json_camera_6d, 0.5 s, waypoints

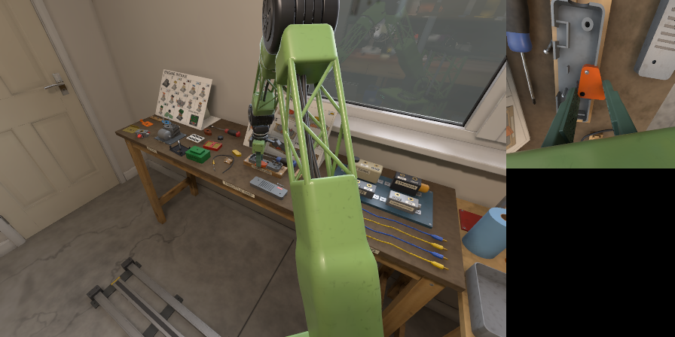R 29 -24 1035, 0 79 62, -19 60 -78, 36. Head -12 38. Camera 652, 0 -79 -61
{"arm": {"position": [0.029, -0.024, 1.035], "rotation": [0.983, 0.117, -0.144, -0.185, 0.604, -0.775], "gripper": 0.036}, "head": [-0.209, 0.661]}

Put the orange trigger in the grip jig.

{"arm": {"position": [0.029, -0.024, 1.036], "rotation": [0.983, 0.116, -0.145, -0.185, 0.597, -0.780], "gripper": 0.051}, "head": [-0.211, 0.661]}
